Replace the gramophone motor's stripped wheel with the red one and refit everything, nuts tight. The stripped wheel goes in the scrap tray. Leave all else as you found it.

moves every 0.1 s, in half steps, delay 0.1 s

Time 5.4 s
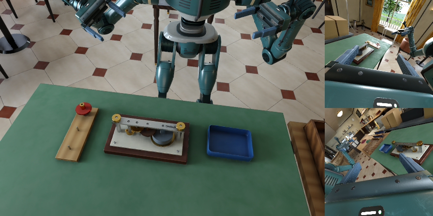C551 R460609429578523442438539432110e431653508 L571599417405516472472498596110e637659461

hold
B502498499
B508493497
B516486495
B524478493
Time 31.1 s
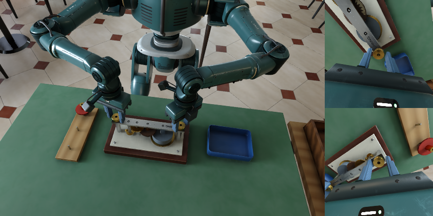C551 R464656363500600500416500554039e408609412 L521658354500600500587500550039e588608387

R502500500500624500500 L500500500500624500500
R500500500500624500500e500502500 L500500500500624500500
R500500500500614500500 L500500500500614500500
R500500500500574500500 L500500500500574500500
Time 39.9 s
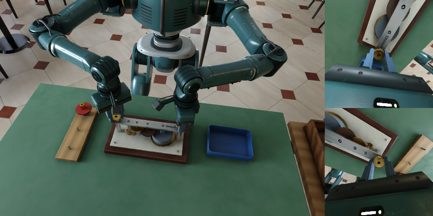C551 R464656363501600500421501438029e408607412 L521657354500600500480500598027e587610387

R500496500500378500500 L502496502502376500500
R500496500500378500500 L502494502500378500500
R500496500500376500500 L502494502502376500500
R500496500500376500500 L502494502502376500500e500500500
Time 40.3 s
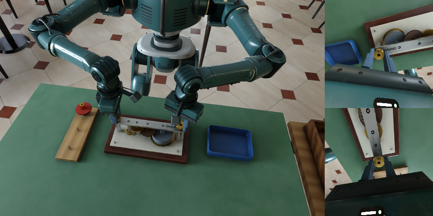C551 R464656363501600500498500400029e408606412 L521657354500600499412500547027e587612388

R500496500500376500500 L502494502500376500500
R500494500500376500500 L502494502500376500500
R500494500500376500500 L500494502500376502500
R500496502500378500500 L500494502500378502500
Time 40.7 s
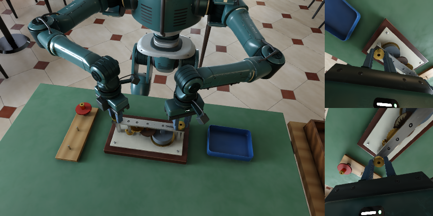C551 R464655362501600500577500436029e408605412 L521657354500600500408500460027e587613388

R500500502500378500500 L500498502502378500500
R500500500500376500500 L500500502502376500500
R500500500500384502500 L500500500502386500500
R500500500500428502500 L500498500500428500500
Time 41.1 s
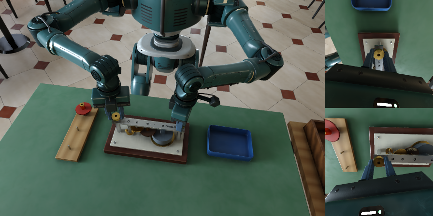C551 R464655362501600500598499519029e408605412 L521656354500600500473500404027e586614388

R500500500500472500500 L500498500500470500500
hold
R500500502500500500500
R500496502 L500498500
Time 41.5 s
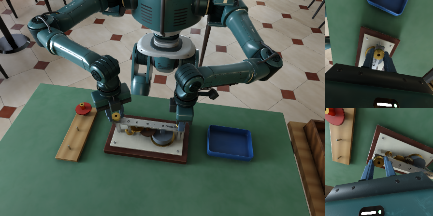C551 R464655362500600500591500541029e408605412 L521656354500600500495500400027e586615388

R498482504 L500484500
R494468512500504500500 L504470496500506500500
R482474549500520500500 L521468475500530500500
R467488585500534500500 L540476452500556500500
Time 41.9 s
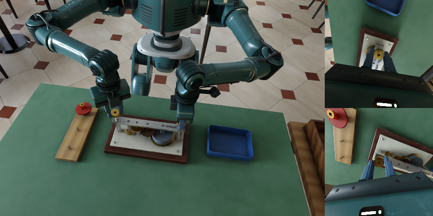C551 R463651365500600500592500538029e407603413 L522652353500600500491500400027e586614388

R458504608500542498500e427500565 L553486434500576500500
R457520614502544498500e425504575 L559498426498586500500
R464552600502538500500 L561522423498588500500
R473584577502530500500 L559546428498584500500
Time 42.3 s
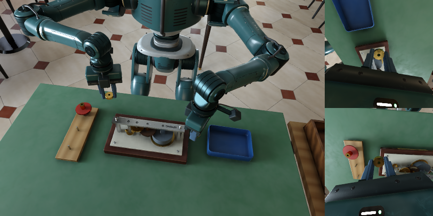C551 R455653387501600499600500509029e393603425 L533650339500600500440500420027e588609388

R482606551502520500500 L548574442498568500500
R489610530502512498500 L534596459498550500500
R497592514 L519606475498530500500
R498568506500502500500 L509604486500518500500
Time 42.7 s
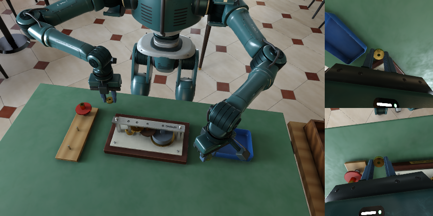C551 R451675396501600500600499496029e387612434 L543666329500600500411500454027e588613388

R500544502 L504584494
R500526500 L502560498
R500510500 L498536500498500500500
R500502500 L498522500
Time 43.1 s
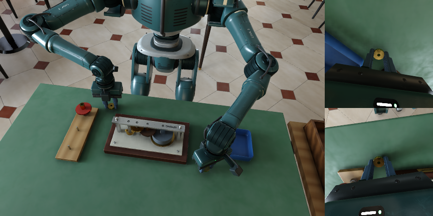C551 R451683396500600500600500496029e388616435 L544682327500600500409500459027e585620389

hold
hold
R500502500500500500517 L500502500500500500519
hold
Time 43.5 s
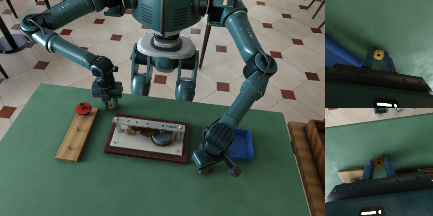C551 R451683396500600500600500496029e388616435 L543684327500600500409500459027e585621389

hold
hold
R500496500 L500496500
R500478500 L500478500
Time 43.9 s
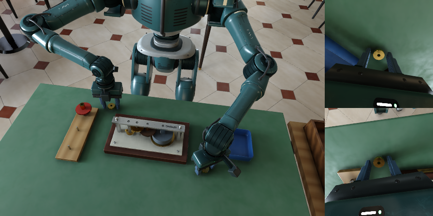C551 R451683396500600500600500496046e388616435 L543684327500600500409500459046e585621389

R500454500 L500452500500502500500
R498422498500506500500 L496416504500508500500
R496398496500516498500 L486392509500516502500
R490386490498536494500e488448508 L471384519500536506500
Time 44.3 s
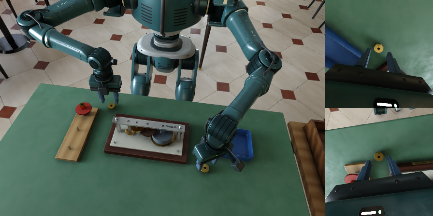C551 R451671396501600500600499493046e387613435 L543672328500600500407499462046e587617389

R483390487498558492500 L453392530500558508500
R477416481498576488500 L438418541498578512500
R475448479499588486500 L426448547497592514500
R475478479501592484500 L422478549495596514500
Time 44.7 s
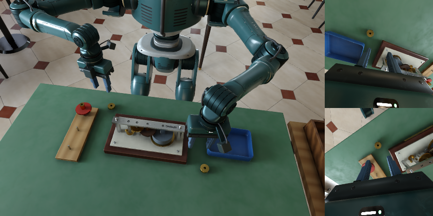C551 R447651393507600496587492451046e383604438 L532652334492600500401492507046e587609387

R475492479501592482500 L420490549491596516500
R473498479503592480500 L422498549489594516500
R475500479505592480500e483498535 L422500549487594519500
R475500477509590480500e485496531 L422500549483594519500
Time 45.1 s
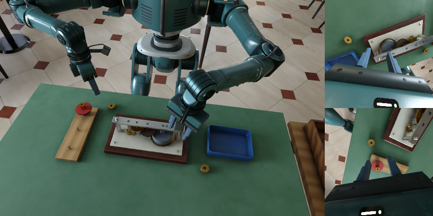C551 R442649389516598490535485408046e380604445 L515650345482598502430486570046e585610387

R475500477511590478500 L424500549481594519500
R477500479511586478500 L424498547479590517500
R477500483511580478500 L430500545479584517500
R481500487509562482500 L449512532485560513500
